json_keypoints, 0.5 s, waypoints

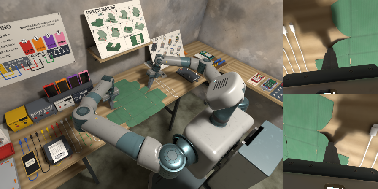R 692 -174 21, -1 35 -94, 0 -94 -35, 0. L 691 183 14, 0 1 -100, 1 -100 -1, 0. Base. Camera -53 494 951, 55 -44 -71, -61 -79 2
{"right": {"points": [692.6, -216.8, 133.7, 691.9, -165.0, 25.0, 692.0, -183.7, 17.9]}, "left": {"points": [690.5, 182.4, 134.1, 690.8, 173.4, 14.0, 690.7, 193.4, 14.2]}, "base": [0.0, 0.0, 0.000]}

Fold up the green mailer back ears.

{"right": {"points": [692.6, -172.7, 171.0, 692.2, -115.4, 65.0, 692.2, -134.2, 56.8]}, "left": {"points": [690.7, 180.6, 133.6, 690.9, 171.0, 13.6, 690.8, 191.1, 13.6]}}
